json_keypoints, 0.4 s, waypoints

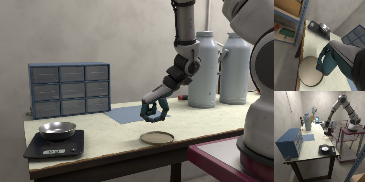R 265 -597 61, 0 0 -100, 91 -42 0, 0, tips 18 38 106, 20 51 107, 7 45 64, -10 42 57. Camera 684 160 326, -42 -89 -17, -91 42 0
{"arm": {"points": [265.2, -597.0, 180.9, 256.2, -592.8, 60.8, 274.3, -601.3, 60.9], "thumb": [17.7, 37.6, 105.6], "index": [19.6, 51.5, 107.5], "middle": [6.5, 44.6, 64.3], "ring": [-9.9, 42.1, 57.1]}}

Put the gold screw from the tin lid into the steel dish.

{"arm": {"points": [404.5, -641.5, 201.9, 395.5, -637.5, 81.9, 413.6, -646.0, 82.0], "thumb": [18.3, 40.7, 104.4], "index": [20.2, 47.9, 105.3], "middle": [6.5, 44.4, 64.9], "ring": [-9.9, 41.3, 57.8]}}
